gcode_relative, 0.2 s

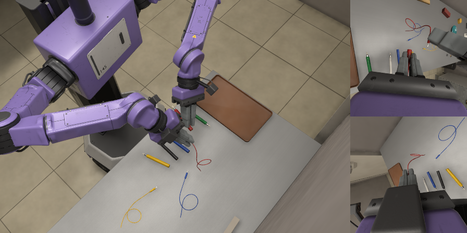R 559 -144 196, 57 28 -77, -35 -77 -54, 5. L 517 -81 164, 33 -53 -79, -32 -84 43, 11. Camera 793 -459 1120, -30 35 -89, 82 57 -6

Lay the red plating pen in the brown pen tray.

T1 G91 G1 X-6.7 Y13.0 Z-0.2 A0.0 B0.0 C0.0 S0.0
T2 G91 G1 X-9.1 Y-1.6 Z16.2 A-3.3 B1.1 C-1.2 S0.0
